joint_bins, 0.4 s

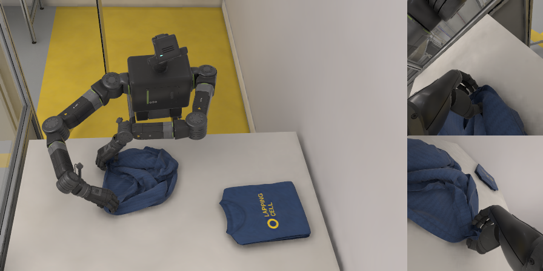R joints 83 56 -67 71 121 -74 -71, 576 -300 832, 9 16 -98, 18 97 18, 37, tips 15 21 125, 21 73 125, 4 72 125, -13 73 122, -28 75 109. L joints 102 -16 -92 81 85 -57 11, 350 -277 832, 3 10 -99, -4 99 10, 35, tips 15 -22 124, 21 -72 125, 4 -72 125, -13 -70 121, -27 -72 109. Torso joints 171. Base. Camera 1592 -225 2465, -62 19 -76, 21 98 8

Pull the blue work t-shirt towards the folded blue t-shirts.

129 128 128 128 128 127 129 98 128 128 128 128 128 128 128 128 128 128 128 128 128 128 128 130 128 131 128 130 126 128 67 128 127 128 128 130 128 128 130 128 128 130 128 128 130 128 128 128 128 128
